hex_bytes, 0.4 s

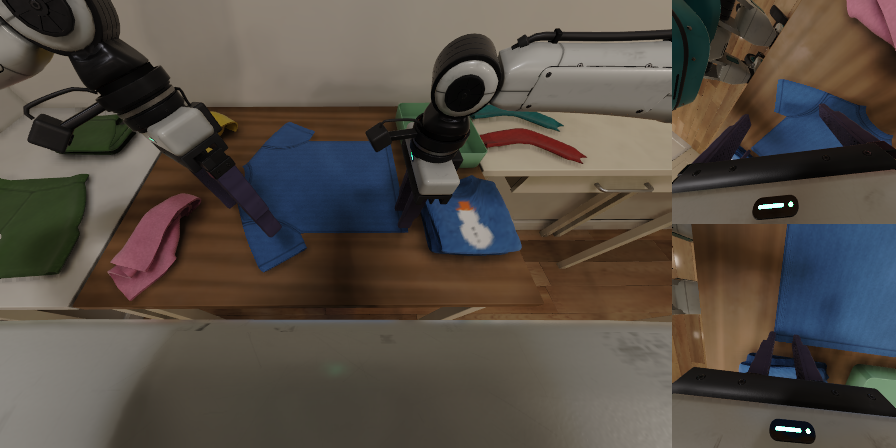R 138 380 259, 1 100 0, -1 0 100, 32. L -146 305 212, 31 94 -13, -72 32 61, 128. Base. Head 0 58. Camera 423, 0 85 52, 100 0 0

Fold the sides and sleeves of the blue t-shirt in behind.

800800800800800800C0C7F66CD8C46058F5A67000800800800800800
